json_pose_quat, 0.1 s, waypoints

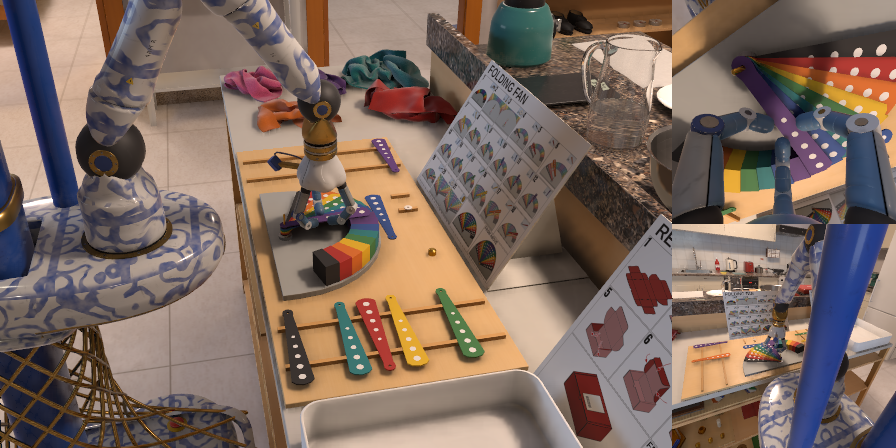R 418 7 847, 1 6 -100, 85 52 4, 25, tips 0 -21 132, 20 11 133, -16 8 132. Base. Camera 216 -1170 1573, 16 84 -52, 98 -20 -2
{"arm": {"position": [0.418, 0.007, 0.847], "rotation": [0.011, -0.490, -0.871, -0.030], "gripper": 0.025, "thumb": [0.000, -0.021, 0.132], "index": [0.020, 0.011, 0.133], "middle": [-0.016, 0.008, 0.132]}, "base": [0.000, 0.000, 0.000]}

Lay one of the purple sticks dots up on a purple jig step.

{"arm": {"position": [0.418, 0.006, 0.846], "rotation": [0.015, -0.491, -0.871, -0.026], "gripper": 0.036, "thumb": [0.000, -0.028, 0.134], "index": [0.024, 0.014, 0.133], "middle": [-0.023, 0.014, 0.133]}}
